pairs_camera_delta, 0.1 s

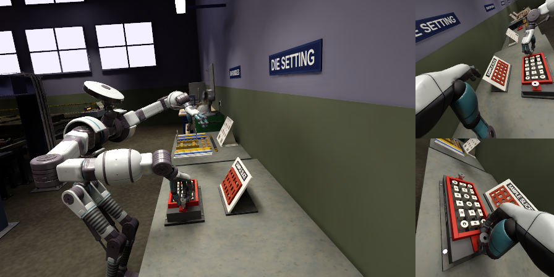R -118 288 1217, 8 97 22, 60 -22 77, 23, tips 22 35 153, 34 80 154, 9 79 155. L -77 -61 1734, 20 98 6, -62 7 78, 119, tips 21 37 138, 30 -152 138, 5 -152 139. Base. Camera 1497, -8 -97 -22

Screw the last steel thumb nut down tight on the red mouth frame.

R: position x=+0 y=+1 z=+0 rotation rx=+0.4 ry=+3.6 rz=+1.0 grip=-15 thumb thumb_x=+1 thumb_y=+16 thumb_z=-4 index index_x=-1 index_y=-7 index_z=-2 middle middle_x=+0 middle_y=-9 middle_z=-3 | L: position x=+0 y=+0 z=+0 thumb thumb_x=+0 thumb_y=+0 thumb_z=+0 index index_x=+0 index_y=+0 index_z=-1 middle middle_x=+0 middle_y=+0 middle_z=+0 | base forward=+0 left=+0 turn_left=+0.0
